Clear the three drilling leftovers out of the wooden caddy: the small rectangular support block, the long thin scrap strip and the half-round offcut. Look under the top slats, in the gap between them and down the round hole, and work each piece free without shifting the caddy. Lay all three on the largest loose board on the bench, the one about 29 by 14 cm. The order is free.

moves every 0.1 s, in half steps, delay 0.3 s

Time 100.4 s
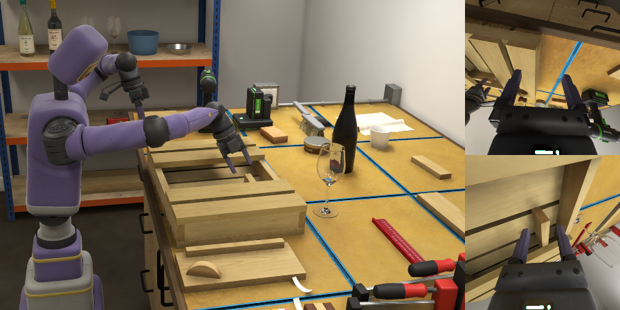C523 R514680647547588491584458534043e451640611 L433662694527596493476514596068e387634739

hold
R497502486504500501500
R500504469509500506500
R505508452515500511500
R506510440519502515500
R506512438522502516500
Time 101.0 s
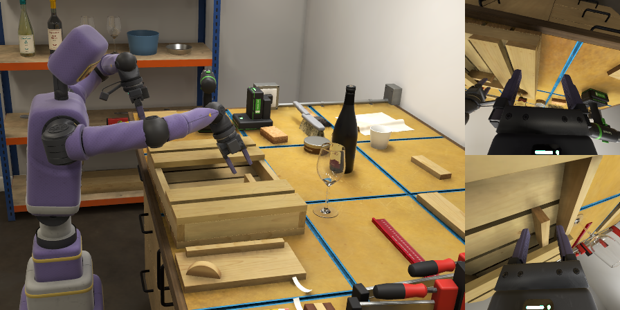C523 R514680646547588492584458533043e452640609 L433662694527596492476514596068e387634739

R505516444519502515500
R502520459512500510500
R498522480
R493516504e500502508
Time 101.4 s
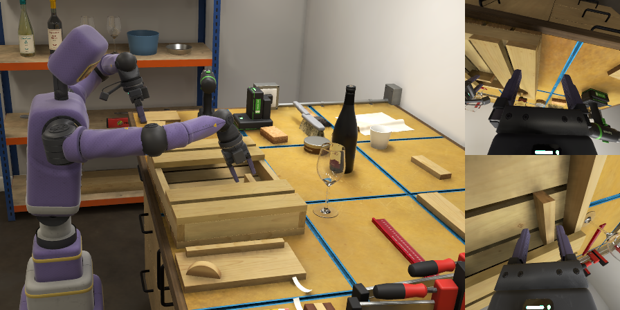C523 R516683634537593504589463527043e452642600 L433662694527596492476514596068e387634739

R484508524
R479508537
R476506545500500502500
R476506544
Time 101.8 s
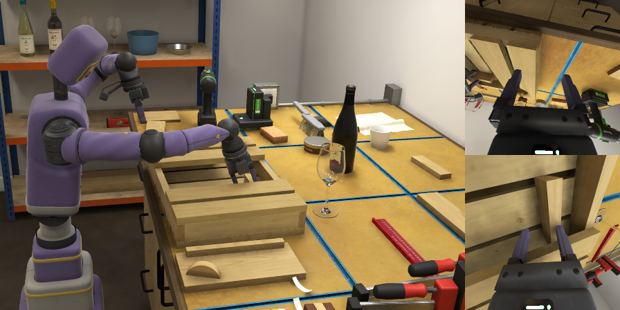C523 R517686629534594509590465525044e452644597 L433662694527596493476514596068e387634739

R475506540
R480500531
R489486516496498501500
R498478509491498496500
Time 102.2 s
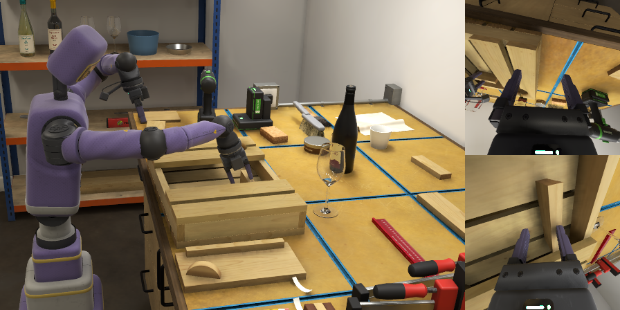C523 R514687638534594509590465524044e452643599 L433662694527596493476514596068e387634739

R500478510485498489500
R502480512483498485500
R505484513481498485500
R504488511483500487500
